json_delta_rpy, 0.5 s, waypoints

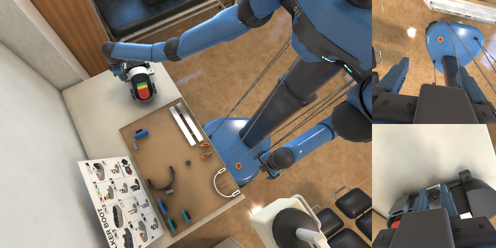R 535 -584 90, 0 0 -100, -41 -91 0, 25. L 165 215 105, 0 0 -100, 0 -100 0, 94. Base. Camera 546 169 1121, -16 -30 -94, -87 50 -1

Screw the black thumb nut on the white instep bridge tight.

{"right": {"position": {"x": -0.2, "y": -0.4, "z": 0.7}, "rotation": {"roll": 0.0, "pitch": 0.0, "yaw": -9.4}, "grip": 0.00}, "left": {"position": {"x": 0.1, "y": 0.4, "z": -0.1}}}
